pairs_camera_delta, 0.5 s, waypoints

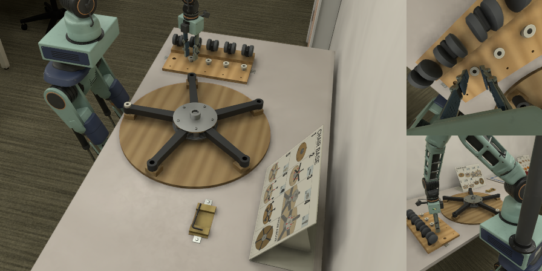R -54 -364 1907, -2 72 70, 79 44 -43, 35. Base. Camera 1116, 1 -71 -70

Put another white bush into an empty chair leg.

position x=+0 y=+3 z=+3 rotation rx=+0.2 ry=-0.1 rz=-0.3 grip=-24 | base forward=+0 left=+0 turn_left=+0.0
